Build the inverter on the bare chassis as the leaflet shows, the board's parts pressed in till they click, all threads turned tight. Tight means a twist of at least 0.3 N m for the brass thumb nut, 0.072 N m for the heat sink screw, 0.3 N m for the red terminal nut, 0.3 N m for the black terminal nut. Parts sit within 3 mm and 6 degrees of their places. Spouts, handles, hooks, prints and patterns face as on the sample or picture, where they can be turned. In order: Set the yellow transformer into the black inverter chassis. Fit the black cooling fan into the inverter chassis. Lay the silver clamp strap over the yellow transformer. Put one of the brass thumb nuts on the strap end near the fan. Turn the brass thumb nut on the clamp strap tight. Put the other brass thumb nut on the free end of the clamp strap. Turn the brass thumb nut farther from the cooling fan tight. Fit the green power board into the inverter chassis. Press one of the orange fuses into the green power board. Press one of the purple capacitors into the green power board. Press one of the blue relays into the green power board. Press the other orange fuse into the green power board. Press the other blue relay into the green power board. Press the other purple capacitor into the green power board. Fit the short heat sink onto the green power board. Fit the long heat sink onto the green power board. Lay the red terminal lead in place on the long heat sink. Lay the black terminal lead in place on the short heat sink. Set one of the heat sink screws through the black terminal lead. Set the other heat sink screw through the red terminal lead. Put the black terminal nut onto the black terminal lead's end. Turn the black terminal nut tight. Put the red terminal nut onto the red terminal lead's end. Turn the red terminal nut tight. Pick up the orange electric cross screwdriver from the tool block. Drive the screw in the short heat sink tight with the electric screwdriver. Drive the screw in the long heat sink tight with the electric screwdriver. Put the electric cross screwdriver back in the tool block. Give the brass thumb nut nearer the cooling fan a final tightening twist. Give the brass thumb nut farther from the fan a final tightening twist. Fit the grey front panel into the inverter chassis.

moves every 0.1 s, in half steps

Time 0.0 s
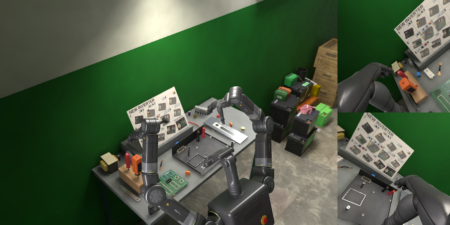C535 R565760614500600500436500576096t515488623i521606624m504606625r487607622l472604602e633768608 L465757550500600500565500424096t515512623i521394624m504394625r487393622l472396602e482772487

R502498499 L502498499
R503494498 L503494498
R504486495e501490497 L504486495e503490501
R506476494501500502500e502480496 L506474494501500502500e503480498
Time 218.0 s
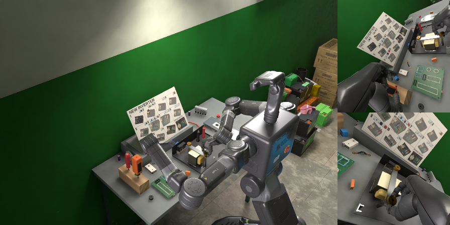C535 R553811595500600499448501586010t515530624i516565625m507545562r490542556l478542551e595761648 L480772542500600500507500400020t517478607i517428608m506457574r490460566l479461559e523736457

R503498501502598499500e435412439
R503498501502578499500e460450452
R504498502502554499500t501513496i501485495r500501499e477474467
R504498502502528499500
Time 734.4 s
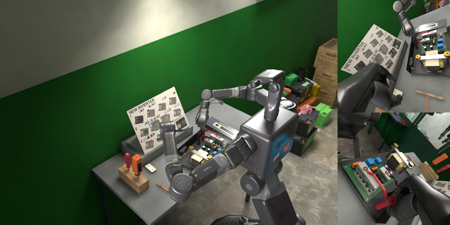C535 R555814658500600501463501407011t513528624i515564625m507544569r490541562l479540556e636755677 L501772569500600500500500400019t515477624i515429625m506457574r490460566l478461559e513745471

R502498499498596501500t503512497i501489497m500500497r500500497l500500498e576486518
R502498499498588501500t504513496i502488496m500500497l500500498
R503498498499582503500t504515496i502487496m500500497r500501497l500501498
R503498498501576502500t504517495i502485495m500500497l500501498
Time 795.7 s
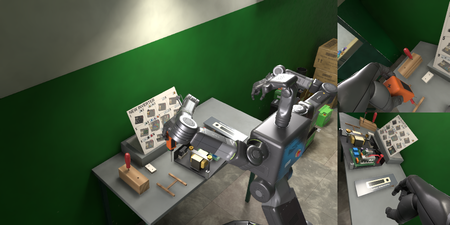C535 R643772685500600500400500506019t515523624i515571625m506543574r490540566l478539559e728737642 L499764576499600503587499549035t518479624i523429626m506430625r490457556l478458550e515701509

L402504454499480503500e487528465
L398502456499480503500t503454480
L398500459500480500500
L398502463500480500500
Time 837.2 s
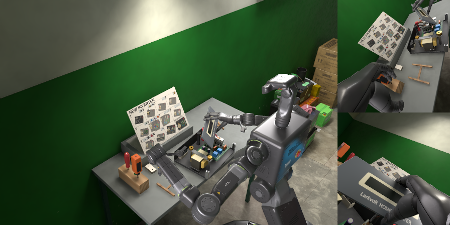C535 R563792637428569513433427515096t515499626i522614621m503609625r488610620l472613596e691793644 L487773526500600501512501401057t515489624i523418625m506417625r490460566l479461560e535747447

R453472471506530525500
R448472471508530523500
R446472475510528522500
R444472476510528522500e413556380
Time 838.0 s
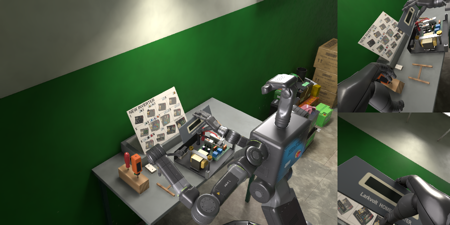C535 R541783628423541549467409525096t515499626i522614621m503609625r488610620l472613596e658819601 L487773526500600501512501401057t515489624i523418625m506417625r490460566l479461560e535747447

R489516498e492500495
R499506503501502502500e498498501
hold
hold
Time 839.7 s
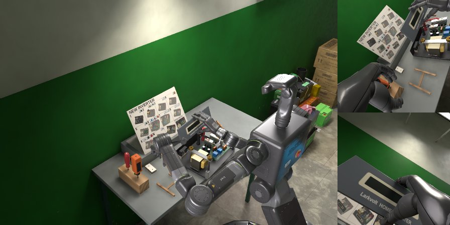C535 R540784629424540551468408525096t515499626i522614621m503609625r488610620l472613596e658819601 L492771542503600495525494403044t515482624i523423625m506423625r490460566l479461560e527738453

L536486608491472494500t500497500m500505500
L536486608490472492500t499499500i500504500m500504500e448430586
L535486606490472492500t501486497i500507498m500506498r500500499l500500499
L535484606490470495500t502469491i499515496m500514495r501500497l500500497
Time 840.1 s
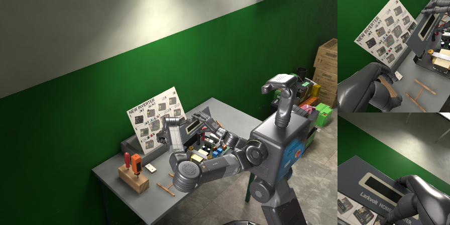C535 R540784629424540551468408525096t515499626i522614621m503609625r488610620l472613596e657819601 L500768565510599488543485411031t515476624i523430625m506429625r489460566l478460559e516724472

L535488606490472495500t500502500i500499500m501500500r501500500l500501500
R503498501 L536486608490472495500t499511503i501495502m500496502r500500501
L536486605490472495500e491444622
L536486605491472494500m500498501e502448625
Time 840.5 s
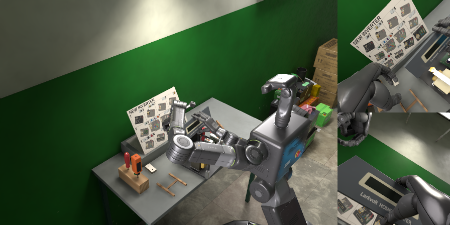C535 R540784629424540551468408525096t515499626i522614621m503609625r488610620l472613596e657819601 L507766587517597483560476424030t515475624i524430625m506430625r490460566l478461559e511711498

L536486605491472494500e510458627
L538486604490474495500e519468626
L541488602492478495500e526478621
L549492595496484498500e530488607
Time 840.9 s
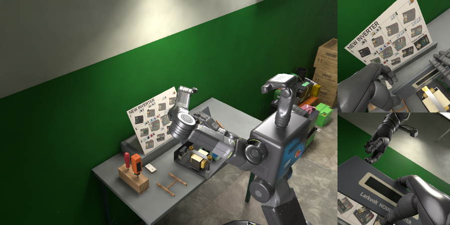C535 R540785629424540551468408525096t515499626i522614621m503609625r488610620l472613596e657819601 L515763610525595480572468438032t515477624i524430626m506430625r490460566l478461559e515704525

L554494584497490499500e532492591
L547496562
L533494541
L518498517
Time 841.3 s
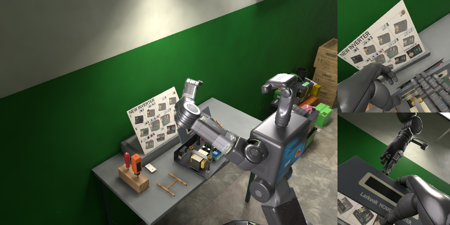C535 R540784629424540551468408525096t515499626i522614621m503609625r488610620l472613596e657819601 L525763624526594479574466442032t515477624i524430626m506430625r490460566l478461559e521703541

hold
hold
hold
hold
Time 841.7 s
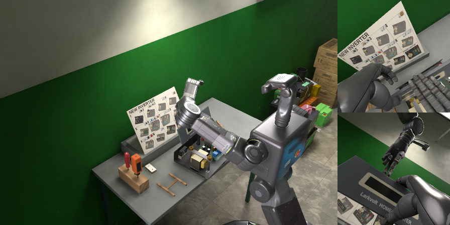C535 R540784629424540550468408525096t515499626i522614621m503609625r488610620l472613596e657819601 L525763625526594480574467442032t515477624i524430626m506430625r490460566l478461559e521703541

hold
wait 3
L511508502499502498500
L519518507498504497500
L522524508
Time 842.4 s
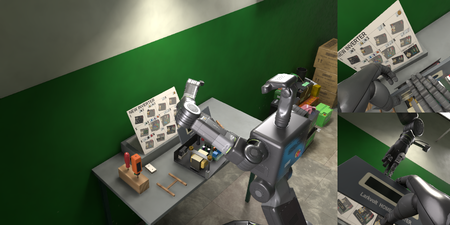C535 R540784629424540551468408525096t515499626i522614621m503609625r488610620l472613596e657819601 L527765625527594478573465441032t515477624i524430626m506430625r490460566l478461559e521704543

L519524504497502499500
L515526497
L510522494
L509520492
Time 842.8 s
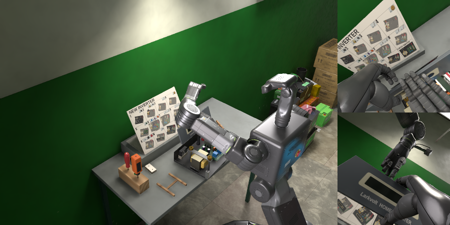C535 R540784629424540550468408525096t515499626i522614621m503609625r488610620l472613596e657819601 L530771626527593477572464441032t515477624i524430626m506430625r490460566l478461559e521706544

L507518493
L505512497
L503502498e502496499
Le503492498
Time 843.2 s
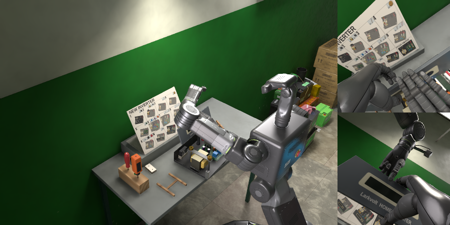C535 R540785629424540550468408525096t515499626i522614621m503609625r488610620l472613596e657819601 L531774625527593477572464441032t515477624i524430626m506430625r490460566l478461559e520707544

hold
hold
Lt500496500i500504500m500502500
Lt500494500i500506500m500505500
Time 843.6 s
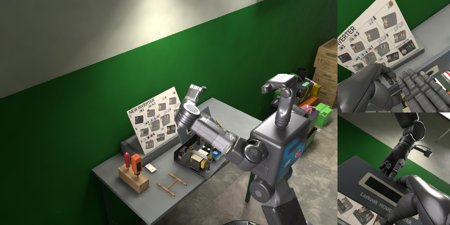C535 R540784629424540550468408525096t515499626i522614621m503609625r488610620l472613596e657819601 L531773625527593477572464441029t515475624i524432626m506431625r490460566l478461559e521706544

Lt500494500i500506500
Lt500495500i500506500m500505500
Lt500496500i500506500m500505500
Lt500496500i500506500m500505500
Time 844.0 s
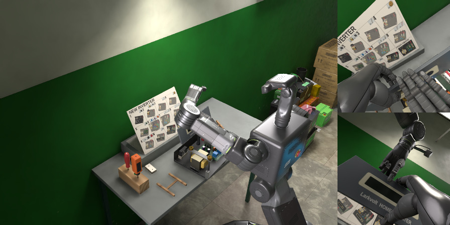C535 R540784629424540550468408525096t515499626i522614621m503609625r488610620l472613596e657819601 L531773625527593477572464441015t515468624i524440626m506437625r490460566l478461559e521706544

Lt500496500i500506500m500505500
Lt500495500i500506500m500505500
Lt500495500i500504500m500505500
Lt500495500i499501499m500505500
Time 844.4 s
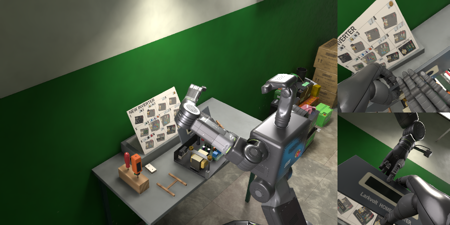C535 R540784629424540550468408525096t515498626i522614621m503609625r488610620l472613596e657819601 L530773625527593477572464441006t515464625i525443627m506443625r490460566l478461559e521706544

Lt500500499m500505500
Lt501490497i498508498m500504498
Lt503473488i497517494m499511493r500500498l501499498
Lt506458477i495523490m498518489r500500497
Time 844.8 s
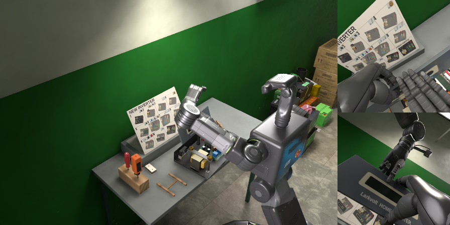C535 R540784629423540550468408525096t515498626i522614621m503609625r488610620l472613596e657819601 L531773625527593477572464441004t515463624i524445626m507445625r490460565l478461559e521706544

Lt506456473i494525487m498520487l501499497
Lt506456473i493525487r500500497
Lr500500497l501500498
Ll500500498
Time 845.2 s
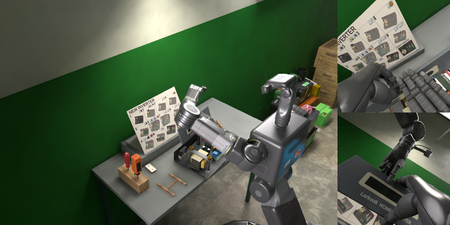C535 R540784629424540550468408525096t515498626i522614621m503609625r488610620l472613596e657819601 L531773625527593477572464441002t515462624i524445626m506445625r490460561l479460556e521706544

Lr500500497l500500498
Rt499516502i500497501m500492501r499500501
Rt500505501i500499500m500497500r499500500e500498507 Lr500499497l500499498
Rt500499500i500501500m500501500r500500499e500496514
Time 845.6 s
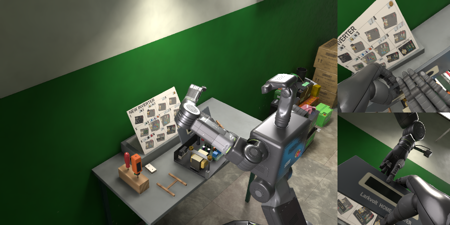C535 R540784629423540550468408525096t516497626i522614621m503609624r488610620l472613596e657819601 L531773625527593477572464441002t515462624i524445626m506445625r490459558l478460553e521706544

Ri500502499m500502499r501501499l500502499
Rt499500500i500503498m500503499r501503498l500503498 Lr500499498l500499498
Rt499499500i500503498m500503498r500503498l500503497
Rt499494498i500504497m500505497r500506496l499506495
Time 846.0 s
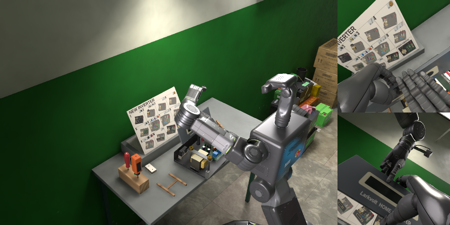C535 R540784629424540551468408525096t516495625i522617619m503612623r488613618l472615594e657819603 L531774625527593477572464441002t515462624i524445626m506445625r490458556l478458551e521706544

Rt498481491i500505496m501507494r499508495l499508492 Lt506457474r500498499
Rt499481491i499501499m501504497r499505497l499505495
Rt500489494i499498501m501501499r499500500l500501499
Rl501498502
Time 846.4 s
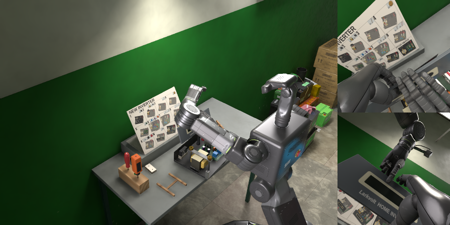C535 R540784629424540551468408525096t515477617i521618618m504617619r487618615l471621589e657819603 L531774625527593477572464441002t515462624i524445626m506445625r490457556l478458551e521706544

Rt501501500i500497501r500498501l501497503e499498510
Rl501496504e500496519
Rl501496504e500496522
Rl500496504e500496522
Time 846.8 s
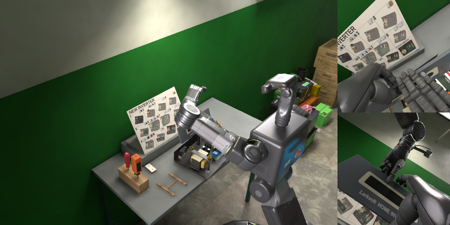C535 R540784629424540551468408525096t516478617i521616618m504617619r487617615l472616593e657818606 L531774625527593477572464441002t515462624i524445626m506445625r490457556l478458551e521706544

Re500494522
Rt500499500
Re499496510
hold
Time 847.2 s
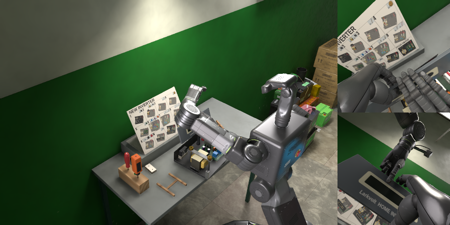C535 R540784629424540551468408525096t515478617i521616618m504617619r487617615l471614595e658817609 L531774625527593477572464441002t515462624i524445626m506445625r490457556l478458551e521706544

hold
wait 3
R502496496
hold
R502498496
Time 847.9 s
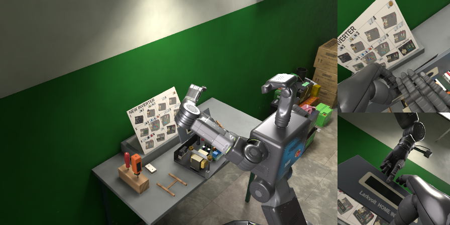C535 R540784628424540551468408525096t515478617i521616618m504617619r487617615l471614595e657817609 L531774625527593477572464441002t515462624i524445626m506445625r490457556l478458551e521706544

hold
hold
R518490491
R534482490e522500508
R548486519e542492535
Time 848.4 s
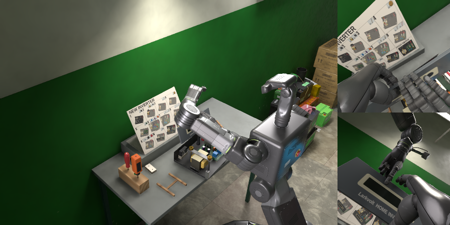C535 R543783627424540550468408525096t515478617i521616618m504617619r487617615l471614595e660817610 L531774625527593477572464441002t515462624i524445626m506445625r490457556l478458551e521706544

R557494556e559484555
R563498580e573480558
R568500587e578474555
R565500587e577470550
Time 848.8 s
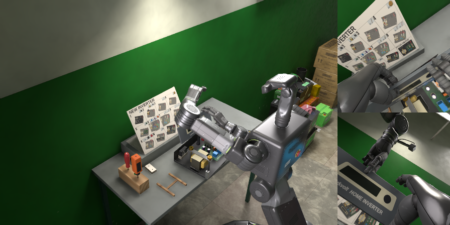C535 R556782642423540550468408525096t516478617i521616618m504617619r487617615l471614595e675813621 L531774625527593477572464441002t515462624i524445626m506445625r490457556l478458551e521706544

R562500586500502500500e572466542
R558498586500506500500e564468533
R553496590500510500500e551470527
R548496593500514500500e538474523
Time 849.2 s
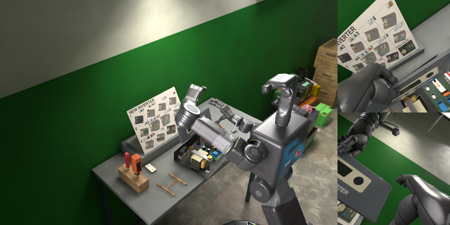C535 R569782662425540553469409526096t516478617i521616618m504617619r487617615l471614595e689806629 L531773625527593477572464441002t515462624i524445626m506445625r490457556l478458551e521706544

R543494593500514500500e528476518
R539496591500514500500e521480515
R537496583500514500500e517484515
R529496564500512500500e510488512
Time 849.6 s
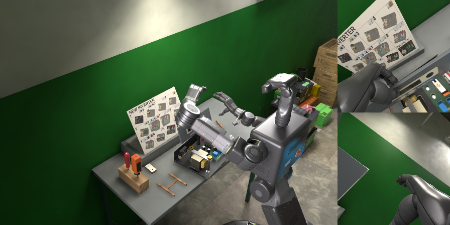C535 R577782680430540559472409529096t516478617i521616618m504617619r487617615l471614595e694801633 L531774625527593477572464441002t515462624i524445626m506445625r490457556l478458551e521706544

R521494544500508500500e507492507
R510496520e502496503
hold
R501498497502502499500
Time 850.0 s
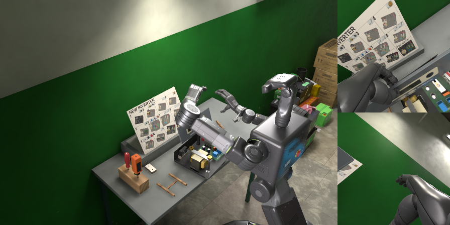C535 R581782689433541562473409531096t516478617i521616618m504617619r487617615l471614595e695800634 L531774625527593477572464441002t515462624i524445626m506445625r490457556l478458551e521706544

hold
hold
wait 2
R500496496
R498496494
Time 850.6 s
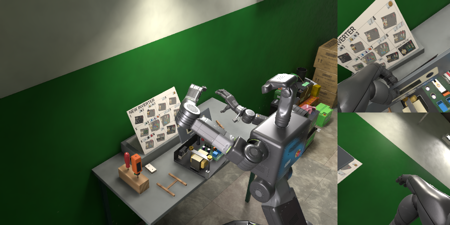C535 R581782689434541563473409530096t516478617i521616618m504617619r487617615l471614595e695800634 L531774625527593477572464441002t515462624i524445626m506445625r490457556l478458551e521706544

hold
hold
hold
L505476497
